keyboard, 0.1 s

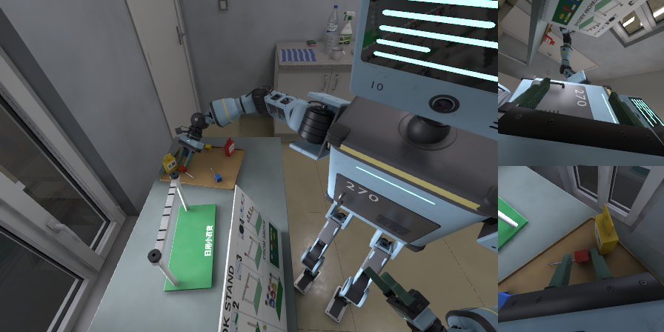R -328 722 755, -43 71 -56, -80 0 60, 37. L 326 638 218, -62 -28 73, -13 -89 -45, 110. Base. Camera 773, -2 71 71, 100 3 0

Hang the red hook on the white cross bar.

R> a2 f7 s3
